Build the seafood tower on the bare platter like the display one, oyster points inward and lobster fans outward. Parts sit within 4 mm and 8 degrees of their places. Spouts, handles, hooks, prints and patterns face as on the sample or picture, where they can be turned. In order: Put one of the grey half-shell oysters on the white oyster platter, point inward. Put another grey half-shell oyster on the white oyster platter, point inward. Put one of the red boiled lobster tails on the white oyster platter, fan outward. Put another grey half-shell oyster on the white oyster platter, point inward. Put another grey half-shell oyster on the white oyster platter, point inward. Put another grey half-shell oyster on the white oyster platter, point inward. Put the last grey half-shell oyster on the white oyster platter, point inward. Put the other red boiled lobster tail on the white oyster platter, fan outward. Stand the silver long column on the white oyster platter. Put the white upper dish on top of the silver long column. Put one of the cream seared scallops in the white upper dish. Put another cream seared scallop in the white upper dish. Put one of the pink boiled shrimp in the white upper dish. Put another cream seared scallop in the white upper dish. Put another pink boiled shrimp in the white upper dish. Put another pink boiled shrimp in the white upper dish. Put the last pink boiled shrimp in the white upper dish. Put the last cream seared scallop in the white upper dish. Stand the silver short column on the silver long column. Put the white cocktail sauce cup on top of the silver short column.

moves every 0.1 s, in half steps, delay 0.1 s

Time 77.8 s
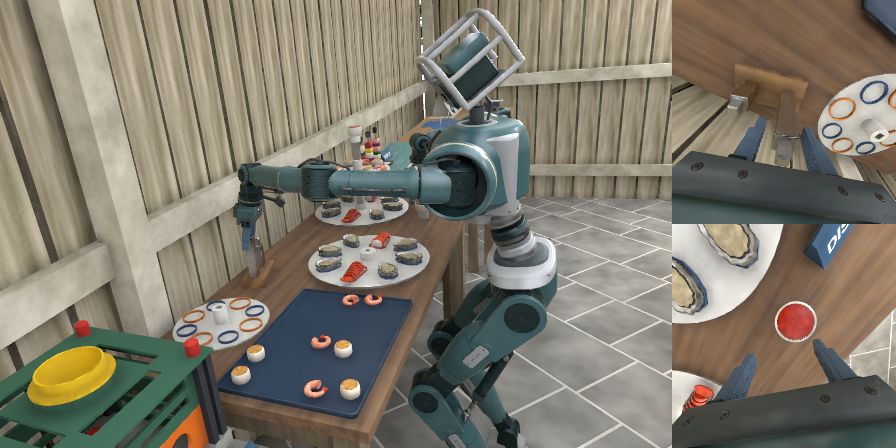C520 R563648687500600500592500539078e637583699 L420637587479598501491500400049e481577530

hold
L500500500502500501460
L500500500502500501460
L500500500500500500460
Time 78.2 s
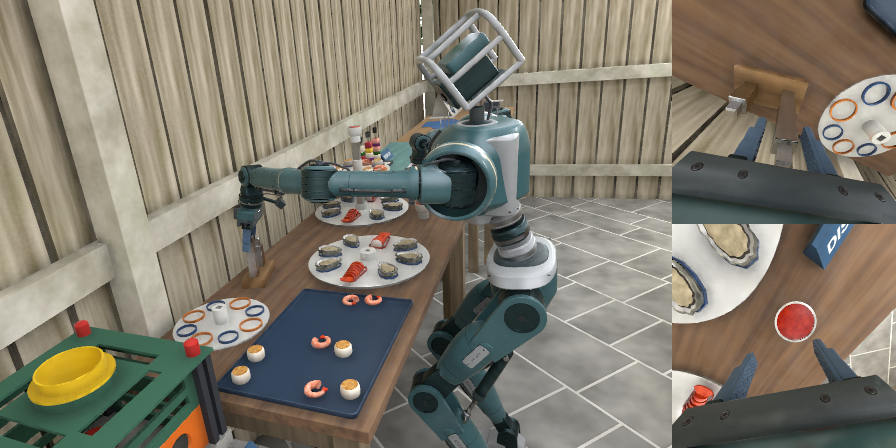C520 R563648687500600500592500539078e637583699 L420637587479598502491500400040e481578530

L500500500500500500465
hold
hold
hold
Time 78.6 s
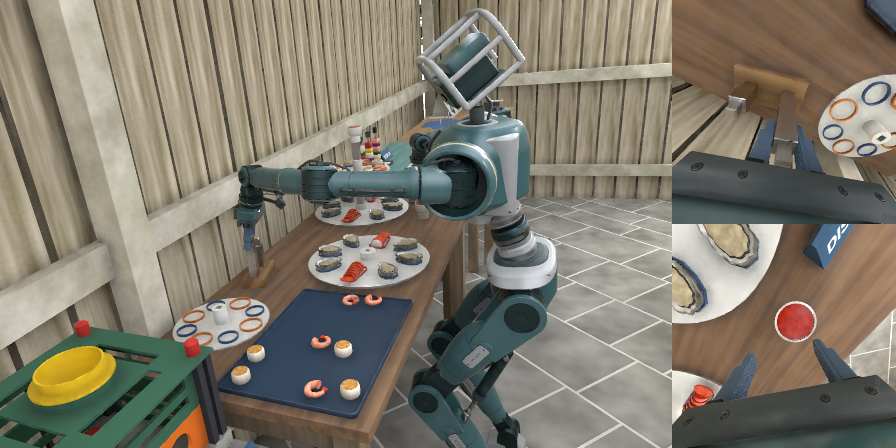C520 R563648687500600500592500539078e637583699 L420637587479598502491500400026e481578530

hold
L500486500
L504470501
L519456506500502500500
L539450509500504500500
L566462516500508500500
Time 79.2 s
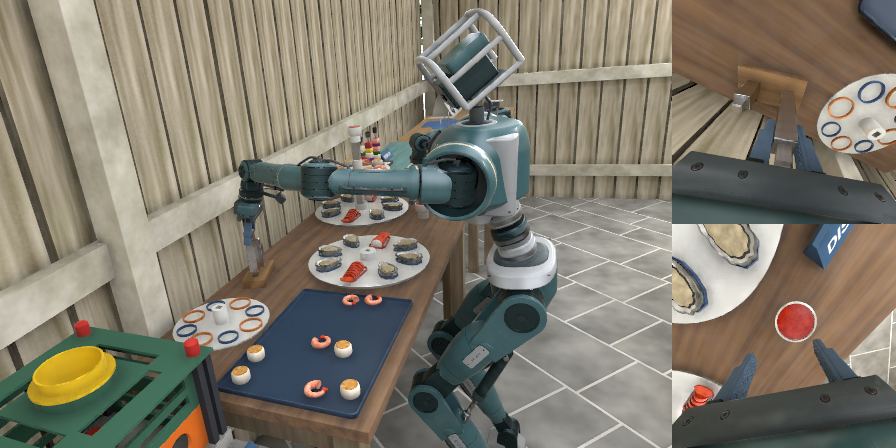C520 R563648687500600500592500539078e637583699 L423631587479598502490500401026e482573527

L588480521500510500500
L598490522501510498500
L598492522499510497500
L598492522498510499500
